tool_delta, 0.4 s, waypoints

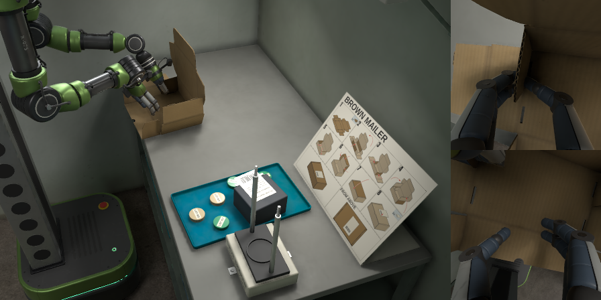R -289 974 1365, 34 93 17, 70 -13 -70, 50, tips 0 -35 146, 12 33 147, -12 32 147. L -243 993 1509, 26 91 33, 48 18 -86, 0, tips 0 3 142, 12 -9 145, -12 -11 146. Base. Camera 1814, 0 66 75, 100 0 0

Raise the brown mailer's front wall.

R466441471505524437499t500500500i500500500m500500500 L487502514499500500500t500479487i500523490m500523489 B500500500
